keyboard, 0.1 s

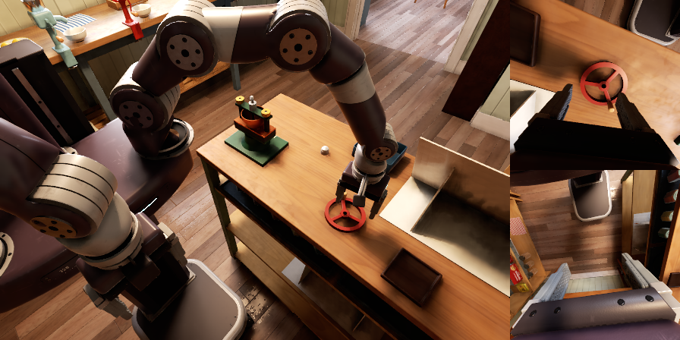R -190 428 160, 0 100 0, 66 0 75, 94. L 219 622 417, 1 100 0, -81 0 59, 80. Base. Camera 693, -5 75 66, 100 7 0

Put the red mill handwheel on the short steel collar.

L> f10
